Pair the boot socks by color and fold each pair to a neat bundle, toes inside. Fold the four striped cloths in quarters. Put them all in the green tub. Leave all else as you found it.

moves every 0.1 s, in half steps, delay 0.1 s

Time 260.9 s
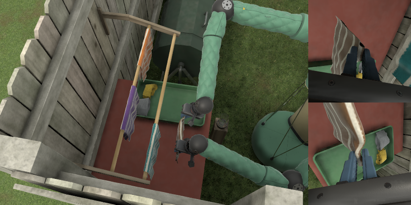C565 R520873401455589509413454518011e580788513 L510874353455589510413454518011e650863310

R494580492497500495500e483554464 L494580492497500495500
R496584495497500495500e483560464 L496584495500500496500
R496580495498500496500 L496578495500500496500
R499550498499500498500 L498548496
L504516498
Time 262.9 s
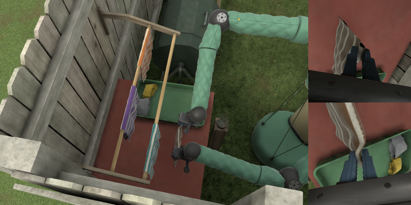C565 R517899399460591508411459519011e576801508 L507899351460591509411459519011e651871315

hold
hold
hold
hold
hold
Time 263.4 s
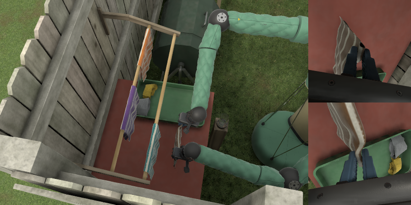C565 R517899400460591508411459519011e576801508 L507899351460591509411459519011e651871315

hold
hold
hold
hold
hold
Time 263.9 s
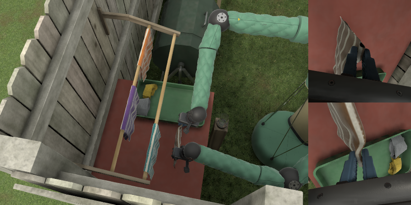C565 R517899400460591508411459519011e576801508 L507899351460591509411459519011e651871315

hold
hold
hold
hold
R477508507501500497500 L478508504499500498500
R453520513500500496500 L451518510498500496500
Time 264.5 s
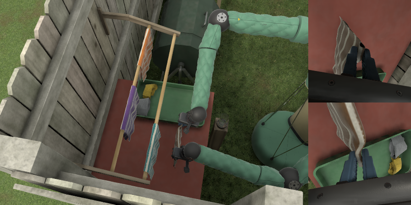C565 R517899400460591508411459519011e576801508 L506899351460591508411459519011e651871315

R447526514498500496500 L447524514498500496500
R455524512498500496500 L457524511498500496500
R472520506 L472520506
R482514504 L483516501
R491512500 L493514499
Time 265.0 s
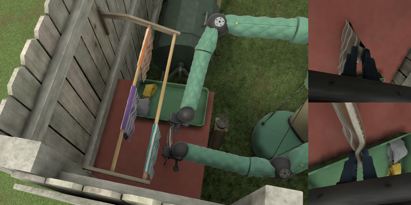C565 R505906403464593508409463520011e576807506 L494906354463593508409463520011e641865328

R496516500 L496514500
R510520498501500502500 L509516500501500502500
R522522496500500504500 L522520496502500504500
R538522491501500506500e495518476 L537524489
R547522487501500506500e496516478 L547524487503500505500
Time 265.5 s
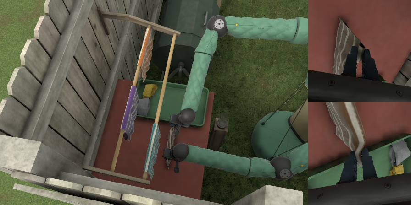C565 R506912402461592508410461519011e575809505 L496912354462592508410461519011e642868328

R553526486503500505500e495516471 L553526486503500505500
R556534487503500505500e495524471 L555534485502500508500
R556540487503500505500 L556542487502500508500
R556544487501500506500 L556546487503500505500
R558550488502500508500 L558546488503500505500
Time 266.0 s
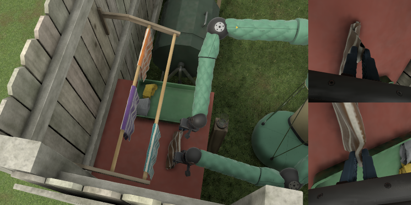C565 R519921399457590509412456519011e575811503 L509921350456589509413455519011e655882316

R560552487502500508500 L560550487503500507500
R561552484503500507500 L561554484502500508500
R561550484503500505500 L559552485502500508500
R558550486501500506500 L558550486503500505500
R554548488502500508500 L555548485503500505500
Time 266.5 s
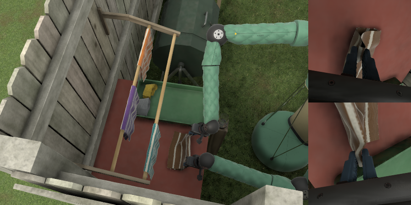C565 R534935396451587510415450518011e574818498 L524935347450586510416449518011e671895307

R550544488502500508500e498534459 L550544490501500506500
R548540489501500506500 L546538489502500508500
R540530490503500505500 L540530490
R539528493503500505500 L536526492503500505500
R530516493501500506500 L531518494503500505500
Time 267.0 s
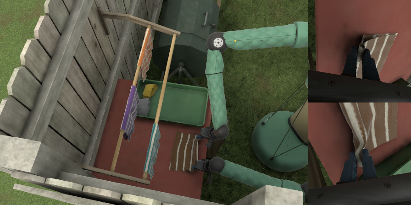C565 R545945394446584511418445518011e574825491 L535945345446584511418445517011e686904301

R526512494 L526514494
R516506497501500502500 L516506497499502503500
hold
L503496501500500500500
hold
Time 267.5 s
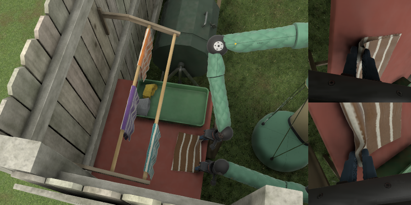C565 R550948393444582512420443517011e574828488 L540949344444582512420443517011e692907299

hold
R503496501
R504496503
R504494503 L503498501
R504496503
hold
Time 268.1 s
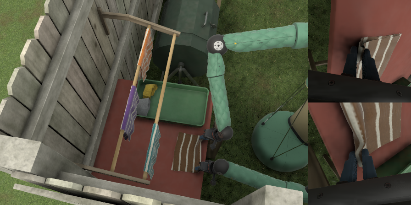C565 R550948393444582512420443517011e574828489 L540949344444582512420443517011e692907299

L503496501
hold
R503496501500500500510 L503496501500500500510
hold
R503496501500500500515 L503496501501500502515
hold
R502496499 L503496501
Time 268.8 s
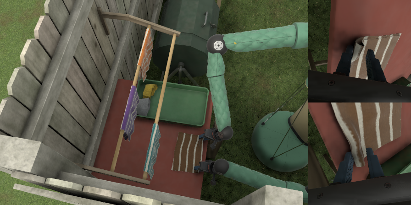C565 R550948393444582512420443517026e574828489 L540949344444582512420442517026e692907299

hold
R504490500 L504490500
R513482499 L512480497
R519472498501500502503 L520470495500500500503
R522466496 L522466496
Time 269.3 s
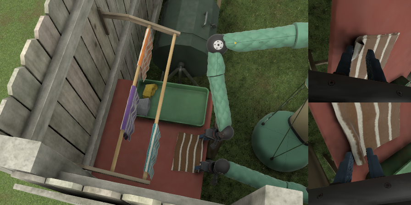C565 R551946393444582512420443517026e574827489 L541946344444582512420442517026e693907298

R518470496 L517472499
R510482498 L510484498
L504494500
hold
hold
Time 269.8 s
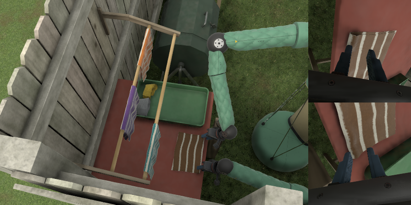C565 R554942392443582512420442517029e574825489 L544942343444582512420442517029e695906296

hold
hold
R498492501493510494500e500504496 L503494501505490496500
R493488499487522491500e501510506 L502490499509480491500
R483486497483528488500 L503490501511476490500
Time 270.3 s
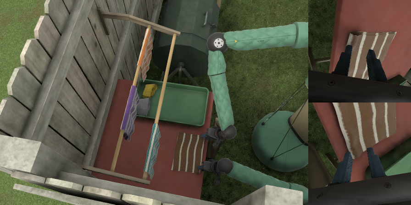C565 R553941392446583512420445523029e574824490 L544942343445582512418444512029e694906296

R477490493485526487500 L500490500512476492500
R464488490485526487500 L501494502512476492500
R460488486486526489500 L501492502512476492500
R456488486486526489500 L502492499511478490500
R454490482485526487500 L500492500511478490503
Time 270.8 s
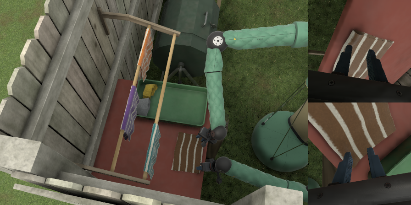C565 R545939389459590512423458548029e574827493 L543940343449585509414450488029e692908300

R450490479483526488500 L500494500514476491500
R450490477484526490500e500522471 L500494500514476491500
R451492475486526489500 L499494498512476492500
R454492473486526489503 L500494500511476490500
R460496472483526488500 L500496500511476490500
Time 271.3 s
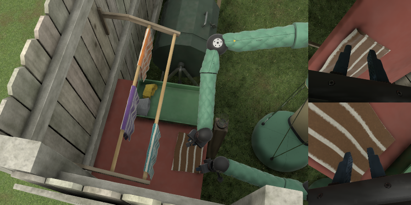C565 R532937383472596508433475570029e574830491 L543940343454588509416460464032e690909304

R463494473484528490500 L501496502512476492500
R469496472489530492500 L501498502512474492500
R473498471492530493500 L500498500512470492500
R476500467495532494500 L497498499513468494500
R473500466495534494500 L497502499513468494500
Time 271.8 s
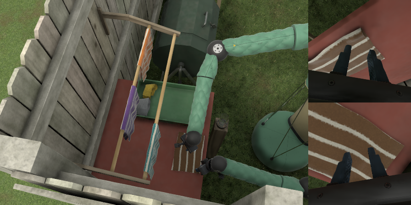C565 R522937375483598504452488587032e575836485 L542940343458591508425471441032e687911309

R476502463495532494500 L497502499513468494500
R474504464495532494500 L499502503513468494500
R476504463496532495500 L498502501512470492500
R477506460496532495500 L497504499512470492500
R475506456495532494500 L496504502511470495500
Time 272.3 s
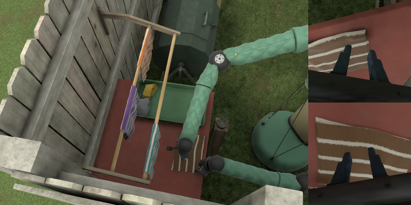C565 R515939366490599504480494598032e577842472 L541941343462592507443483419032e685914315

R478508453495534494500 L496506502511468495503
R481508454493532494500 L496506500512468492500
R481512451494532496500 L495508503512468492500
R481512449496534495500 L495510504513468494500
R484510452496530495500 L496508502511470495500
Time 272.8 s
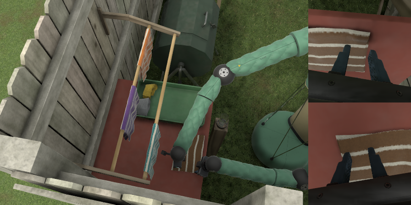C565 R509943353497600501509499600032e582848454 L539944343465594507469495405035e682916322

R494506474496518497500 L500504500507482497500
hold
R504492503
hold
R504494503500500500500 L501496502e483486501
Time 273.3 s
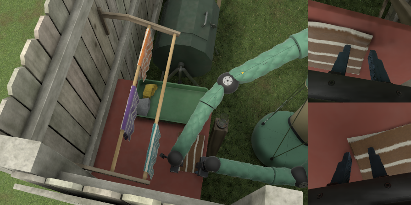C565 R507944348500600500521500598032e586851443 L539945343466594507479500402035e682917325

L500496500e482472475
Le481456451
Le480446439
Le479442441
Le476438445
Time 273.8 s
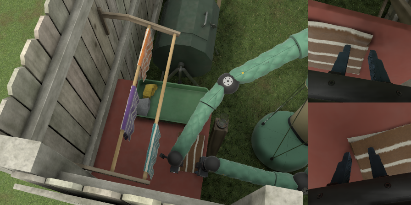C565 R507944347500600500521500598032e587851442 L538945343466594507479500402035e681911316

Le475438452
Le472436455
Le471436461
Le470434465
Le469434472
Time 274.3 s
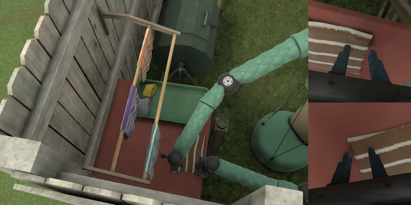C565 R507944348500600500521500598032e586851442 L539945343466594507479500402035e678895300

Le473450484
hold
hold
hold
R507510510 L501506511
R511524515 L500518520
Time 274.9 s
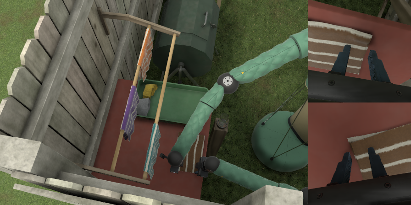C565 R507944348500600500521500598032e586851442 L539945343466594507479500402035e676885293

R510528517 L500522520499500498500
R508520512 L500516513
R506514508 L502510508
R507508506 L503508505
R506500504 L503504501
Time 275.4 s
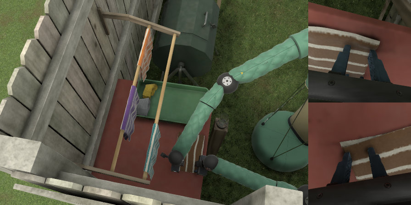C565 R508951350500600500521500598032e587854444 L538950346467594507479500402035e675887296

R504498503 L503502501
R504498503
L502498504500500500497
hold
hold
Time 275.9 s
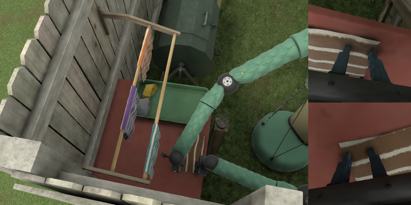C565 R509952350500600500521500598032e587855444 L538951346467594507479500402032e675888297

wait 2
L501498502
R504498503500502500492 L501500502500500500493
R504498505
R504498505500500500500 L502500504500500500490
R503498507500500500497 L503500505
R504498509500500500490 L503500507500500500493
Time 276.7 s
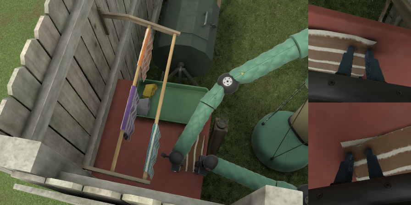C565 R509952350500600500521500598025e587855444 L538951346467594507479500402022e675888297

R505498511 L504500509
R505498511500500500497 L503500512500500500497
R503498512 L503500512
R503498512500500500495 L502500510500500500495
R503498512 L503500507
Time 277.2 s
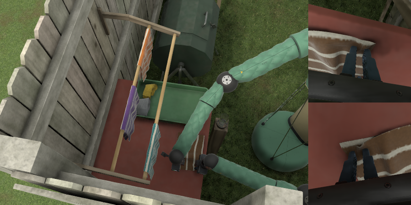C565 R509952352500600500521500598008e586855446 L539951348467594507479500402007e675888297

hold
hold
R504498505500500500497 L504498503500500500497
hold
R502498504500500500507 L503500501500498500505
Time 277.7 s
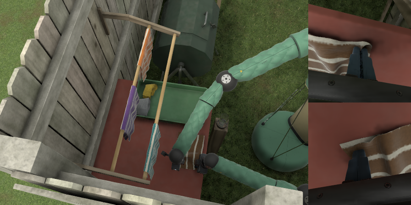C565 R509952353500600500521500598000e585854448 L539951349467594507479500402002e675889297

hold
hold
hold
R504498503 L501498502
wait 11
R504498503500500500495 L501498502500500500495
hold
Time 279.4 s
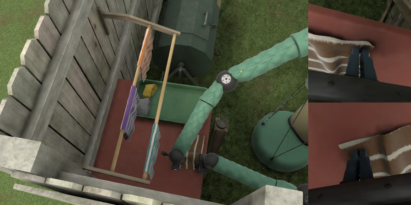C565 R509952353500600500521500598004e586854447 L539951349467594507480500402005e675889297

R504496503
L503498501
hold
hold
hold
R501498493 L499498494
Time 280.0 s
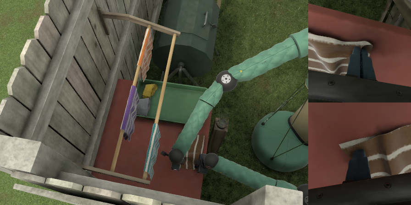C565 R509952353500600500521500598000e585854448 L539951349467594507480500402002e675889297

R499498485 L498498486
R500498482 L497498479
R500498487 L498500481
R502496486 L498500486
R502496490 L499498489
